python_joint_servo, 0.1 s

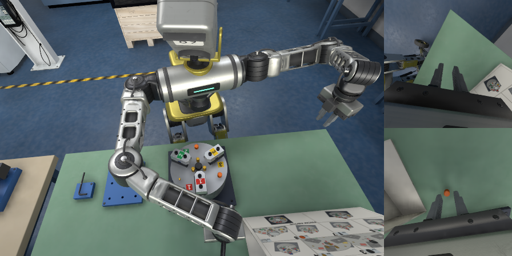R joints 91 14 -97 67 -87 84 62, 534 -62 43, 0 -1 -100, -17 -99 1, 28. L joints 106 93 -81 123 -76 111 -48, 288 395 184, 0 0 -100, 98 17 0, 23. Torso joints 326. Base. Camera 603 -133 757, -58 9 -81, 23 97 -6
right.servo_j([1.585, 0.249, -1.699, 1.169, -1.514, 1.464, 1.088])
right.gripper.move(0.028)
left.servo_j([1.849, 1.625, -1.415, 2.142, -1.334, 1.941, -0.835])
left.gripper.move(0.023)
torso.move(0.326)
base.move(0.000, 0.000, 0.000)

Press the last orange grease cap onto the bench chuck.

right.servo_j([1.586, 0.250, -1.699, 1.170, -1.514, 1.465, 1.088])
left.servo_j([1.842, 1.634, -1.418, 2.134, -1.351, 1.939, -0.849])
